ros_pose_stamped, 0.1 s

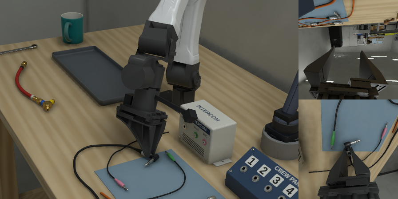R 288 -142 17, 31 11 -94, 90 29 33, 16. L 271 318 126, 93 -17 -32, 26 94 24, 75. Camera 877 617 639, -54 -71 -45, -81 59 4
right_pose: {position: {x: 0.2883, y: -0.1422, z: 0.0168}, orientation: {x: 0.580, y: 0.797, z: 0.138, w: 0.094}}
right_gripper: {position: 0.0159}
left_pose: {position: {x: 0.2708, y: 0.3184, z: 0.1263}, orientation: {x: 0.177, y: 0.794, z: 0.021, w: 0.581}}
left_gripper: {position: 0.0750}

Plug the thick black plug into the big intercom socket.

right_pose: {position: {x: 0.2867, y: -0.1426, z: 0.0162}, orientation: {x: 0.581, y: 0.798, z: 0.136, w: 0.089}}
right_gripper: {position: 0.0021}
